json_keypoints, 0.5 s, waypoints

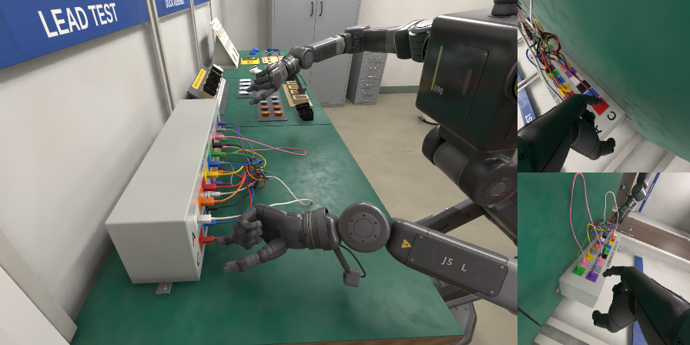R 569 -261 150, 94 -1 -34, 1 100 0, 39, tips 15 21 124, 29 110 121, 6 40 64, -10 37 59, -22 37 55. L 618 327 62, 91 39 -16, -33 90 29, 41, tips 15 -21 124, 23 -115 120, 5 -40 64, -10 -38 58, -22 -38 54. Base. Camera 572 622 431, -2 -83 -56, -100 4 -2
{"right": {"points": [456.5, -259.8, 190.7, 569.1, -289.9, 149.9, 569.5, -231.2, 149.8], "thumb": [15.1, 21.4, 123.9], "index": [29.0, 109.8, 121.4], "middle": [5.5, 40.4, 63.6], "ring": [-9.7, 37.3, 58.9], "little": [-22.2, 36.8, 54.6]}, "left": {"points": [509.3, 281.0, 81.8, 608.3, 354.7, 71.2, 628.3, 299.8, 53.2], "thumb": [15.2, -21.3, 124.1], "index": [22.9, -114.6, 120.5], "middle": [5.5, -40.4, 63.6], "ring": [-9.9, -37.5, 58.4], "little": [-22.0, -37.8, 54.3]}, "base": [0.0, 0.0, 0.000]}

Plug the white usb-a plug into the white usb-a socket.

{"right": {"points": [456.2, -260.4, 190.7, 568.9, -290.5, 149.9, 569.2, -231.8, 149.9], "thumb": [15.2, 21.9, 123.9], "index": [28.8, 110.2, 121.2], "middle": [5.4, 40.7, 63.5], "ring": [-9.8, 37.5, 59.2], "little": [-21.4, 37.3, 54.9]}, "left": {"points": [501.8, 278.9, 81.7, 601.8, 350.6, 70.4, 620.5, 297.8, 53.2], "thumb": [15.3, -21.4, 124.1], "index": [20.9, -109.0, 123.2], "middle": [5.4, -40.4, 63.5], "little": [-21.6, -37.9, 54.2]}, "base": [0.0, -0.1, 0.000]}
